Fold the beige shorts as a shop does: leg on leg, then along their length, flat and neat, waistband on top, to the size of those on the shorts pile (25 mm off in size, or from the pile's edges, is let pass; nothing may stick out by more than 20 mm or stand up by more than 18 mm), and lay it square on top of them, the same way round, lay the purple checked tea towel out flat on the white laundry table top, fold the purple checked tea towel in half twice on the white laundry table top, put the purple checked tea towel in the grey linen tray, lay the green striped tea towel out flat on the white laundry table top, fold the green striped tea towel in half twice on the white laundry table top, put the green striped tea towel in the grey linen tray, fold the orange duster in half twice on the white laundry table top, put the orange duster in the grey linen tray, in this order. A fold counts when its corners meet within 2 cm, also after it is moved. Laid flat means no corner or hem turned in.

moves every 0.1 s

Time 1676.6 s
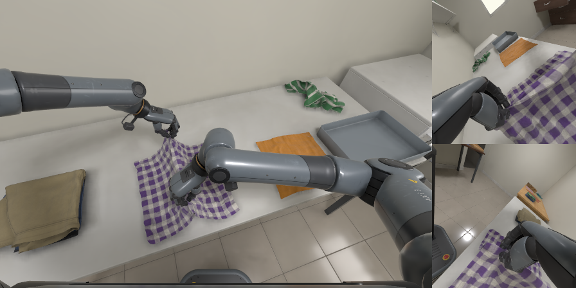C552 R479637306501600500406501466000t517546620i525558624m506558623r487555621e587588294 L456636370500600500406500466000t518457620i525441624m506441624r487445621e400540298 E500552

R503476501 L505475502
R504474501 L507474502500501500500
R507474502 L509474503
R509473503500501500500 L510473504e504485500
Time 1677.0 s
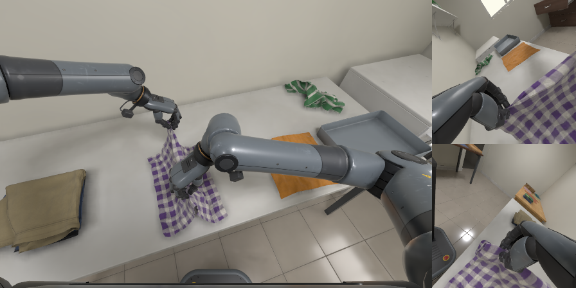C552 R482625307501600500406501467000t517546620i525558624m506558623r487555621e589584295 L459624372500600500406500467000t518457620i525441624m506442624r487445621e400535297 E500552

R510473503 L512472504500501500500e506484501
R511474503 L513474504
R513476503 L514476504
R513477504499501500500 L515477505500501500500
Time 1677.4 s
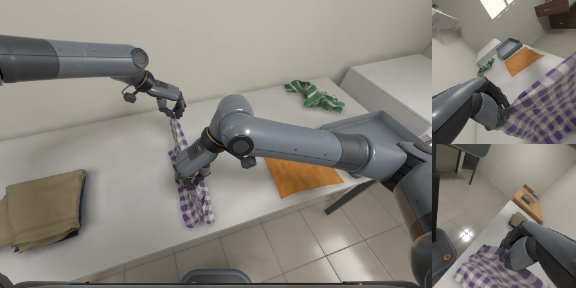C552 R486615309500600500405501468000t517546620i525558624m506558623r487555621e593578296 L464614373500600500405500468000t518457620i525441624m506442624r487445621e402529298 E500552

R514481505 L515481505
R515485505 L516485505
R515489504 L517489505
R516493505 L518492506e513496508
